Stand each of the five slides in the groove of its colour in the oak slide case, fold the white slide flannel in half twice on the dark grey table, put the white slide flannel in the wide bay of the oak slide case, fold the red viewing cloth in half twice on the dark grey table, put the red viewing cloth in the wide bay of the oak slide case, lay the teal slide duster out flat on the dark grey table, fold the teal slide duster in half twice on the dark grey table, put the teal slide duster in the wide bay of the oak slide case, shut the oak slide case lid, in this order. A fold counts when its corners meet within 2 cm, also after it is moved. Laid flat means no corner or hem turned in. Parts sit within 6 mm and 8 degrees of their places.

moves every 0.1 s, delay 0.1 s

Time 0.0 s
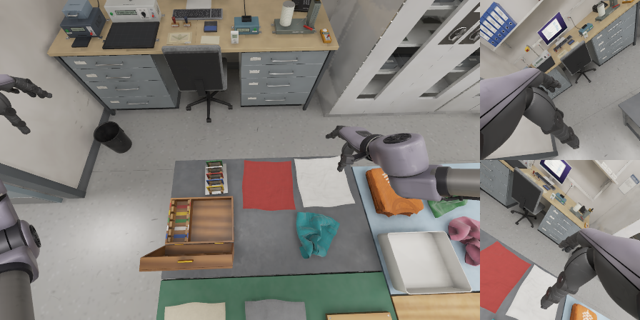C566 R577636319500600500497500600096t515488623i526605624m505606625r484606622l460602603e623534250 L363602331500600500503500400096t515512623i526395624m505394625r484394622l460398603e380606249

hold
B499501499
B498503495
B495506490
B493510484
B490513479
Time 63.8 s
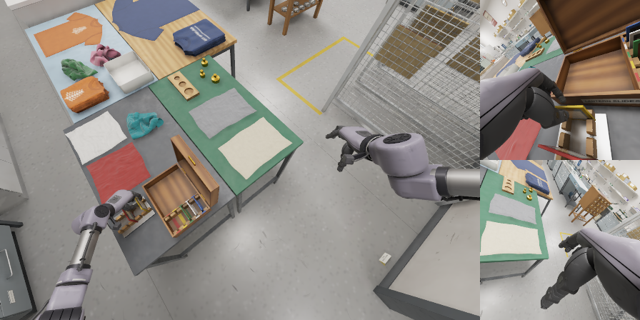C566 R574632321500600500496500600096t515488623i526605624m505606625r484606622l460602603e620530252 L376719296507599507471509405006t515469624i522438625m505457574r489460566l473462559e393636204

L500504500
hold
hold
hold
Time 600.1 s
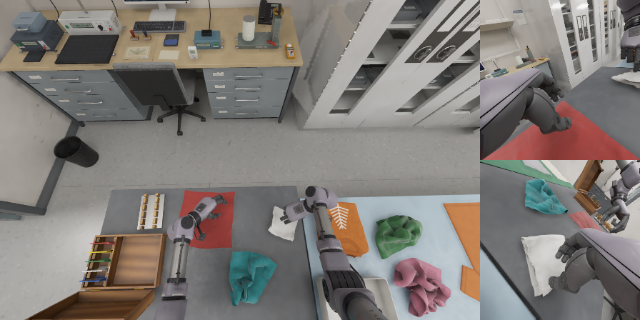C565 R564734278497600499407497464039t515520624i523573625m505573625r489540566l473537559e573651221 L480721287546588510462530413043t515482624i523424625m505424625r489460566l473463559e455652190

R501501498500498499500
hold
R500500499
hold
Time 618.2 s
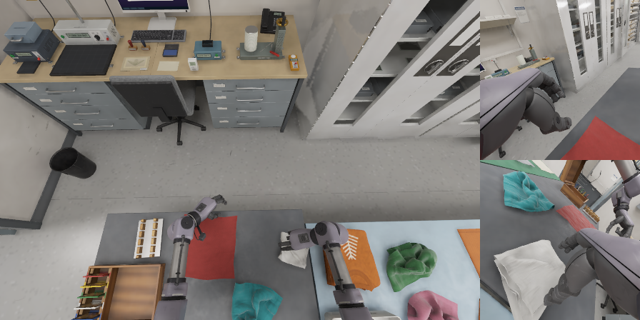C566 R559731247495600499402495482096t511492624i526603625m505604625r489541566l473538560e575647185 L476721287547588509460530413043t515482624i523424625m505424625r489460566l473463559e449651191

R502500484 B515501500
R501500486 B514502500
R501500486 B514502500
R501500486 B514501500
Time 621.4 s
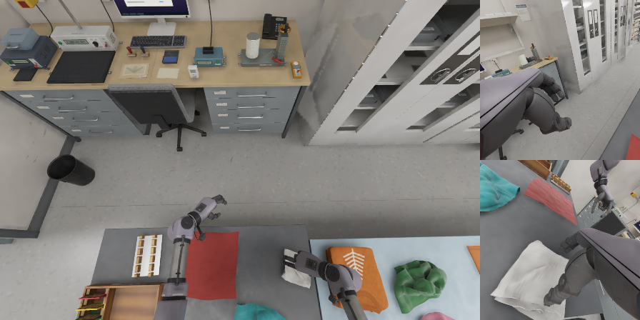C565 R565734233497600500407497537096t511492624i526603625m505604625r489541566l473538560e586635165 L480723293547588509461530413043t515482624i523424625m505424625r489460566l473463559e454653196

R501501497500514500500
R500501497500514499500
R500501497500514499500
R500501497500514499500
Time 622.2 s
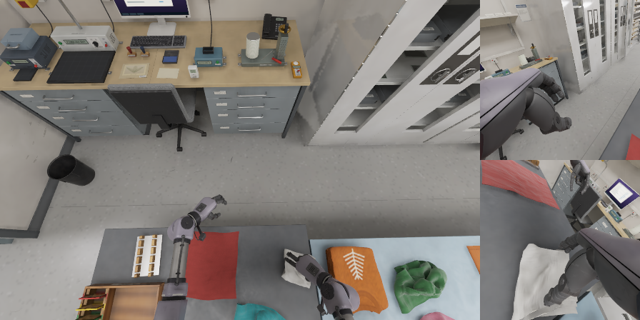C565 R565735231499600501430498572096t511492624i526603625m505604625r489541566l473538560e580631157 L480723293547588509461530413043t515482624i523424625m505424625r489460566l473463559e454653196

R500502497500513499500
R500505498500508499500
R500508500
R500510501500500500500
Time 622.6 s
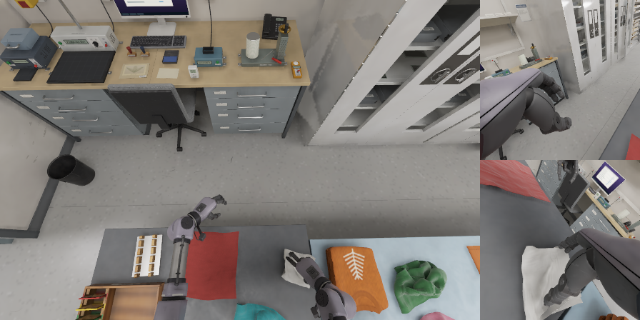C565 R565736230500600501444499583096t511492624i526603625m505604625r489541566l473538560e575631154 L480723293547588509461530413043t515482624i523424625m505424625r489460566l473463559e454653196

R500510500
R500507500
R500505500
R500504500
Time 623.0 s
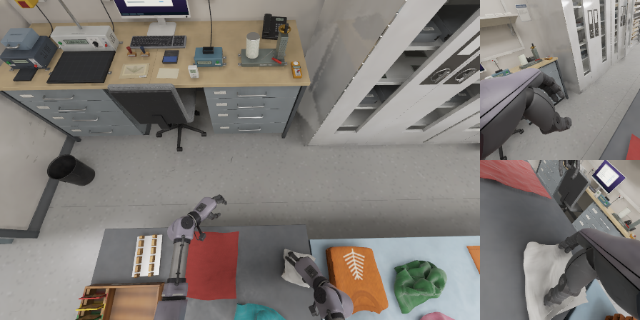C565 R565740230500600500444499583096t511492624i526603625m505604625r489541566l473538560e574633156 L480723293547588509461530413043t515482624i523424625m505424625r489460566l473463559e454653196

R500504500
hold
hold
hold
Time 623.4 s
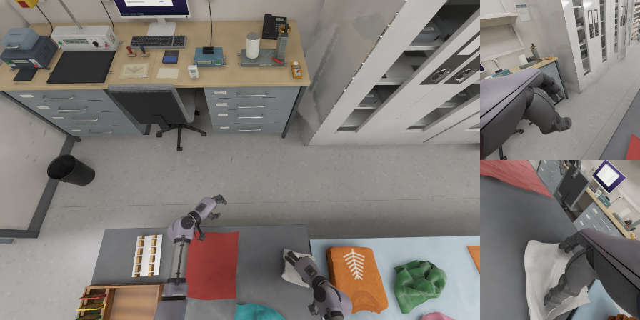C565 R565741230500600501444499583096t511492623i526603625m505604625r489541566l473538560e574633157 L480723293547588509461530413043t515482624i523424625m505424625r489460566l473463559e454653196

hold
R498501501500499500500
R496501501500498500500
R494501501499497500500
R494500501499496500500
R494500501500496500500
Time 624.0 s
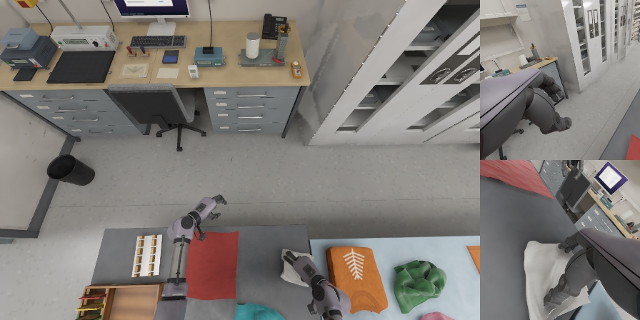C565 R564741230500600500441500581096t511491623i526603625m505604625r489541566l473538560e573634157 L480723293547588509461530413043t515482624i523424625m505424625r489460566l473463559e454653196

R494501501500497500500
R494501501500497500500
R494501501500497500500
R494501502500497500500
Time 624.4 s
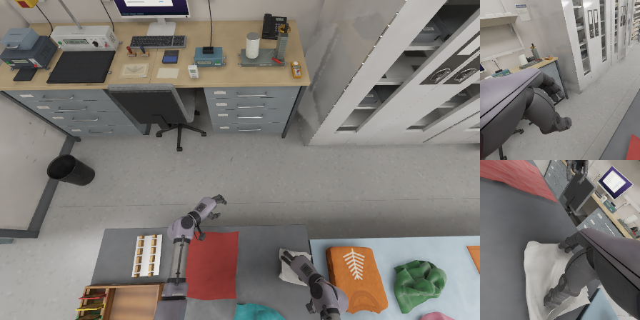C565 R561741231500600501438499578096t511491623i526603625m505604625r489541566l473538560e572635158 L480723293547588510461530413043t515482624i523424625m505424625r489460566l473463559e454653196

R494500502499497500500
R494500502499497500500
R495501501500497500500
R497501500
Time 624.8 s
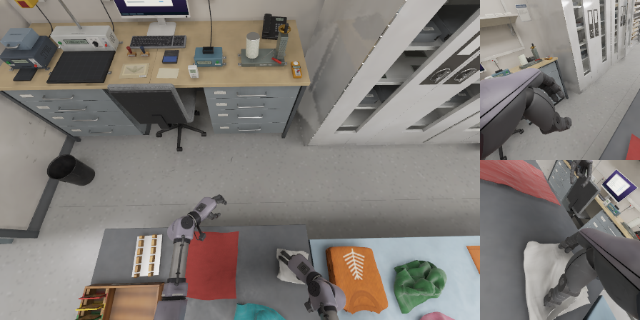C565 R559741232500600500434500575096t511491623i526603625m505604625r489541566l473538560e570635159 L480723293547588509461530413043t515482624i523424625m505424625r489460566l473463559e454653196

hold
hold
hold
R500501501500496500500
R499500503500493500500
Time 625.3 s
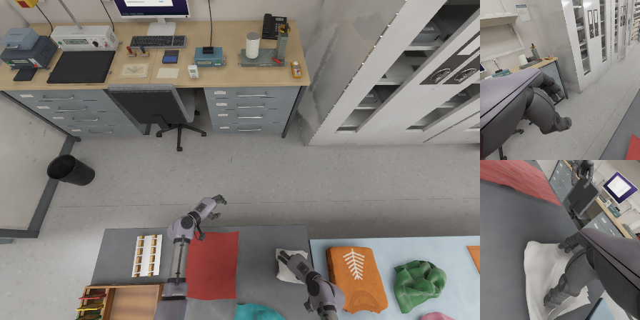C565 R558741232500600501433499575096t511491623i526603625m505604625r489541566l473538560e569636159 L480723293547588509461530413043t515482624i523424625m505424625r489460566l473463559e454653196

R499500504499492500500
R499501504499491501500
R500501504500491501500
R500500504500492500500
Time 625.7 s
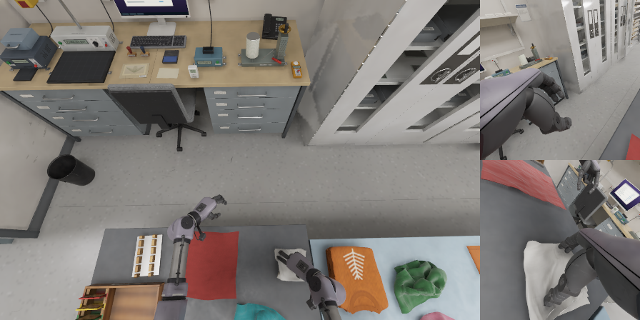C565 R558741233499600500425499566096t511491623i526603625m505604625r489541566l473538560e571637161 L480723293547588509461530413043t515482624i523424625m505424625r489460566l473463559e454653196

R499500504500492500500
R499501504500491500500
R500501504500491500500
R499500504500492500500
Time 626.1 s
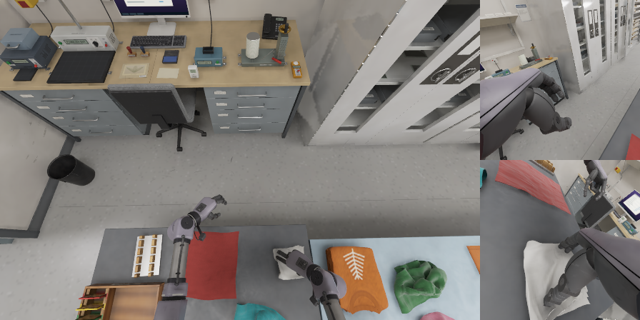C565 R558741234499600500418499558096t511491623i526603625m505604625r489541566l473538560e573639164 L480723293547588509461530413043t515482624i523424625m505424625r489460566l473463559e454653196

R499500504500492500500
R499501504500492500500
R500501503499492500500
R500500504499491500500
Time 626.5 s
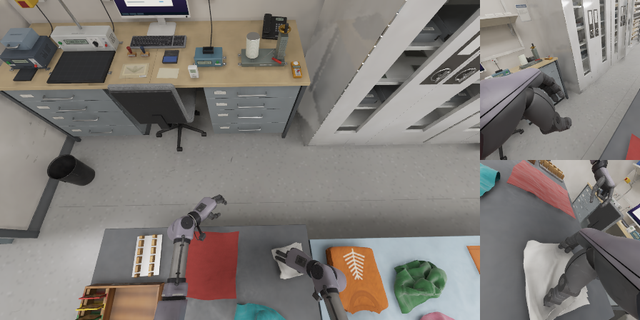C565 R558741236499600501412499547096t511491623i526603625m505604625r489541566l473538560e574641167 L480723293547588509461530413043t515482624i523424625m505424625r489460566l473463559e454653196

R499500504500491500500
R499501504500492500500
R499501503500492500500
R500500504500491500500
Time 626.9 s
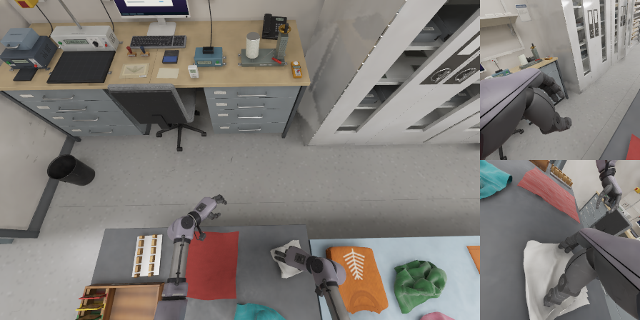C565 R557741238499600500406499534096t511491623i526603625m505604625r489541566l473538560e574642170 L480723293547588509461530413043t515482624i523424625m505424625r489460566l473463559e454653196

R500500503500492500500
R499501504500492500500
R499501504500492500500
R499500504500491500500
